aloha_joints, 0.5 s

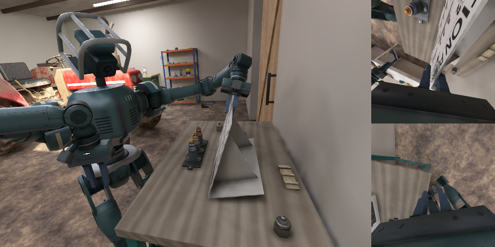R joints 123 52 -109 131 -70 83 -70, 323 -177 172, 0 0 -100, -57 -82 0, 25. L joints 92 68 -66 90 -60 97 -24, 453 310 274, 6 -55 -84, 83 49 -26, 13. Torso joints 376. Base. Camera 827 -284 495, -68 64 -35, 70 70 -9
[1.608, 1.181, -1.146, 1.572, -1.051, 1.700, -0.422, 0.12, 2.154, 0.904, -1.900, 2.292, -1.215, 1.448, -1.224, 0.23, 0.376, 0.000, 0.000, 0.000]

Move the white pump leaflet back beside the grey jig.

[1.602, 1.130, -1.155, 1.462, -1.087, 1.723, -0.487, 0.15, 2.154, 0.904, -1.900, 2.291, -1.215, 1.448, -1.225, 0.23, 0.376, 0.000, 0.000, 0.000]
